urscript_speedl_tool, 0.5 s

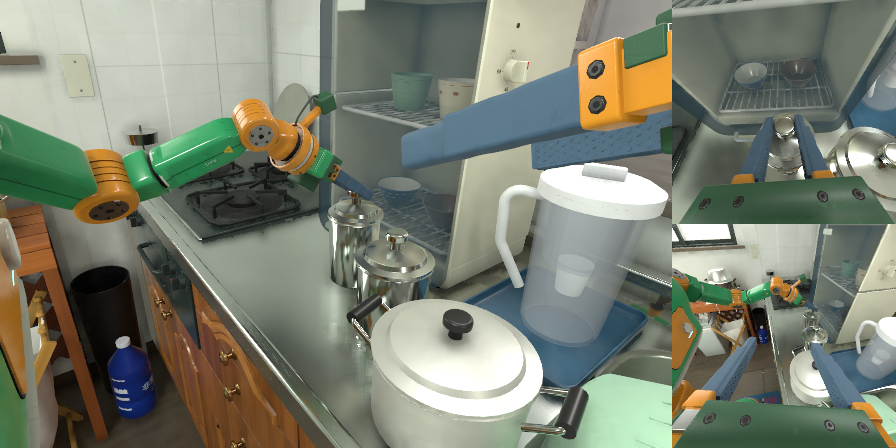R 86 55 214, -40 40 82, 91 10 39, 80. L 43 241 658, 64 57 52, 63 0 -77, 30. Camera 1265, 1 42 91, 100 -2 0

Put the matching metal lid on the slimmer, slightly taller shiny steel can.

speedl(in_tool([0.001, 0.002, 0.003, 0.00, 0.00, 0.00]), a=5) # right
rq_move(0) # right
speedl(in_tool([0.001, -0.002, 0.003, 0.00, 0.00, 0.00]), a=5) # left
rq_move(70) # left
